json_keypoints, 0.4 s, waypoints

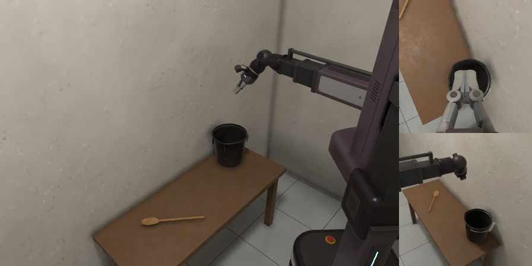R 524 508 511, -2 62 -78, 85 42 31, 0. Camera -810 659 1188, 83 2 -56, -1 -100 -4
{"arm": {"points": [527.0, 432.8, 604.6, 515.7, 503.4, 507.8, 532.7, 511.9, 514.1]}}

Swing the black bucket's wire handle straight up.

{"arm": {"points": [619.1, 360.9, 618.5, 622.8, 455.7, 544.4, 642.4, 456.1, 548.6]}}
